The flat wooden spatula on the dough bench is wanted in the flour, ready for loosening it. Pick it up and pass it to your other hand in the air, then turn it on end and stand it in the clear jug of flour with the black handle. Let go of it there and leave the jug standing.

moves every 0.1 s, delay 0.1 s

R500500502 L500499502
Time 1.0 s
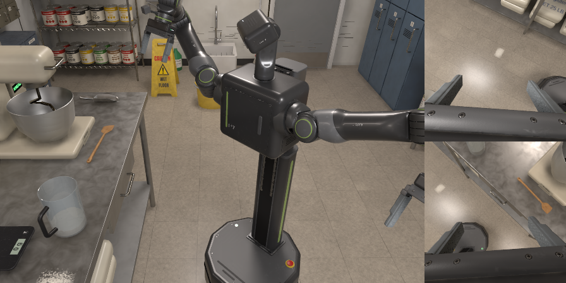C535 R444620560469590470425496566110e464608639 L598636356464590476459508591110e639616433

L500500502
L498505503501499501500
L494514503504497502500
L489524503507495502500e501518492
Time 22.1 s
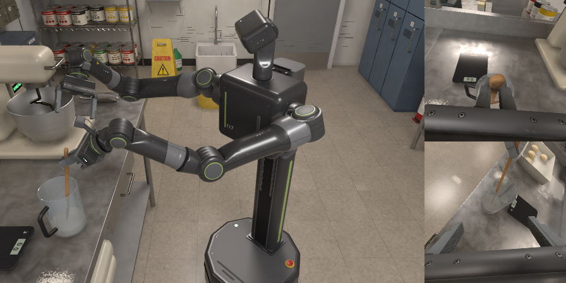C535 R382652506501568427427451453110e413665587 L390660448414550507505495600011e500670460

L502515500
L502513501
L503511501
L503508501
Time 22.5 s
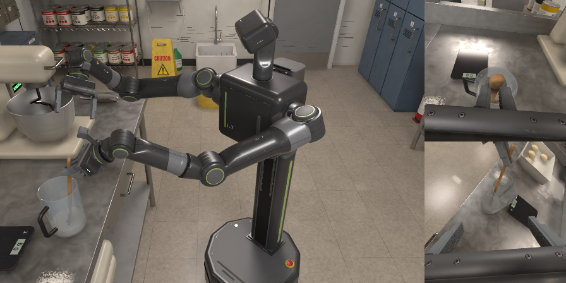C535 R382652506501568427427451453110e413666587 L390667448414550507505495600011e501674461

L503504501
hold
hold
L502500500501500499500
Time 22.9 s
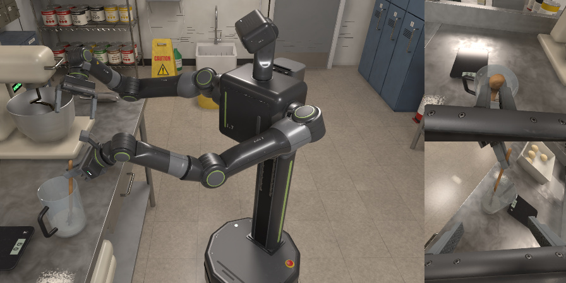C535 R382652506501568427427451453110e413666587 L391669448413550507505495600011e502675461

hold
hold
L503501500500500500534
hold
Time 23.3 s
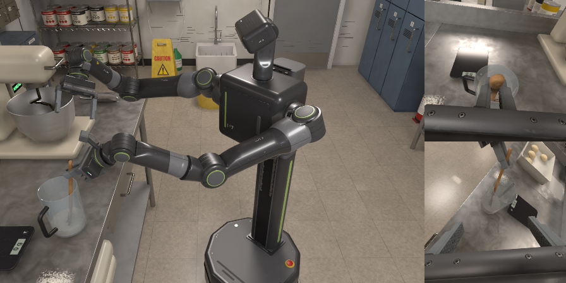C535 R382652506501568427427451453110e413666587 L391669448413550507505495600011e502675461

hold
hold
L501500500
hold
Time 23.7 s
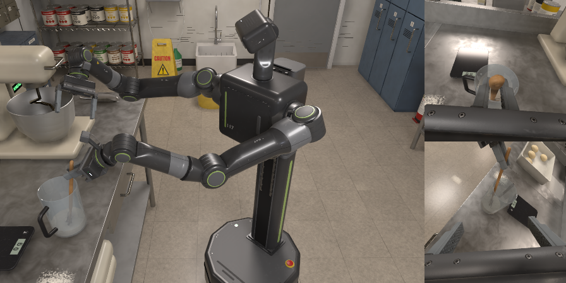C535 R382652506501568427427451453110e413666587 L391669448414550507505495600031e502675461

hold
L503498501
L504498501500500500515
L511493500
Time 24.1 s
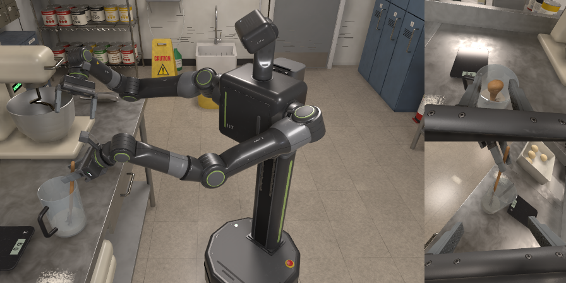C535 R382652506501568427427451453110e413665587 L391669448414550507505495600052e502675461

L521487499500500500540
L533480498500500500540
L542476497501500500535
L546473496
